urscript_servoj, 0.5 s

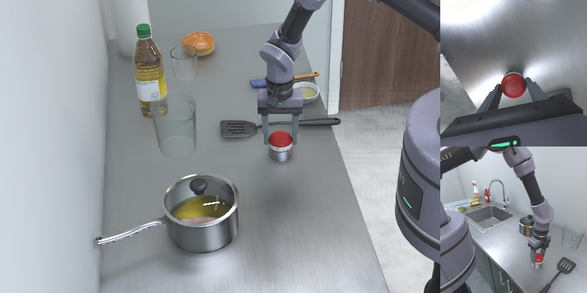R joints 43 61 94 -7 29 50, 384 -327 54, 0 0 -100, 99 -17 0, 61. Torso joints 361. Camera 612 1128 1254, -4 -77 -64, -99 10 -6
servoj([0.7449, 1.0663, 1.6454, -0.1263, 0.5000, 0.8694])
rq_move(114)
set_torso([0.361])

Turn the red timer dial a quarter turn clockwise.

servoj([0.7437, 1.0715, 1.6434, -0.1241, 0.4952, 0.8721])
rq_move(56)
